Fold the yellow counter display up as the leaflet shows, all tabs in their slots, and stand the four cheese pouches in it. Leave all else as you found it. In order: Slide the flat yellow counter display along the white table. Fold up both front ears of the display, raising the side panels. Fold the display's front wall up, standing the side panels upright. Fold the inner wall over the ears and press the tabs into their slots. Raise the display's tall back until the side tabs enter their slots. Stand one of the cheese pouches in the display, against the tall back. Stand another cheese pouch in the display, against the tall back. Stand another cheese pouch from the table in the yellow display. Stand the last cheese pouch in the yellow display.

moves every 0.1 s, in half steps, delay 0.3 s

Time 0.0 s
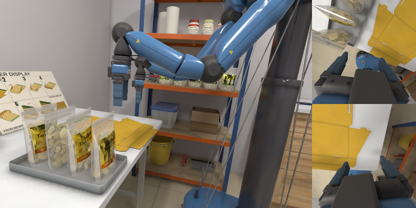C512 R477555510500600500500500600094e557506510 L470536402500600500500500600094e547500402

hold
B501503494
B505511480
B510520463
B514527449
B515531443
L497502497 B515531443
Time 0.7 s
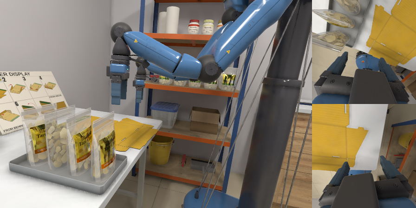C512 R479555514500600500504500600094e557506510 L467535406500600500505500600094e544500402

B513526452
B509517466
B504507484
hold
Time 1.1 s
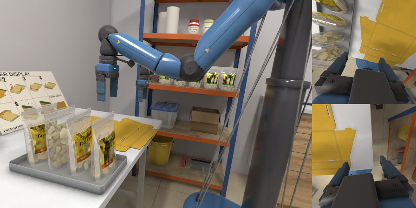C512 R482556523500600500521500598094e560506507 L453536419500600500521500598094e530500403

hold
hold
hold
hold
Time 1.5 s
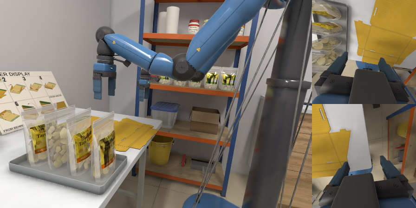C512 R484556527500600500525500597094e561506506 L450536424500600500525500597094e524500404

hold
hold
hold
R502498501
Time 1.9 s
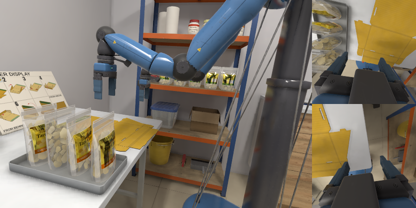C512 R484555526500600500525500597094e561506506 L450536423500600500525500597094e524500404

R500500500
R500508500e500508500 L501508498e500508500
R500522500e500524500 L500524500e500524500
R500538500e500538500 L500540500e500538500
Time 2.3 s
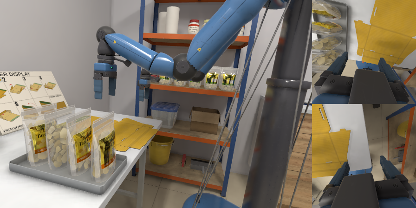C512 R484555526500600500525500597094e561506506 L450535423500600500525500597094e524500404

R500548500e500542500 L500548500e500544500
R500550500e500542500 L500548500e503542499
R501544498e500540500 L500542500e500540500
R501538498e500540500 L500538500e500540500
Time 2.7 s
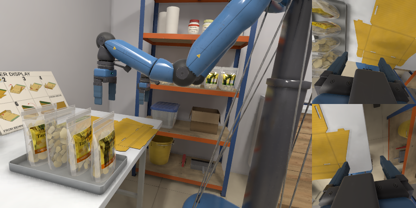C512 R484562526500600500525500597094e561511506 L450542423500600500525500597094e524505404

R500528500e500540500 L500530500e497538501
R500514500e500528500 L502516501e497526501
hold
L500498500
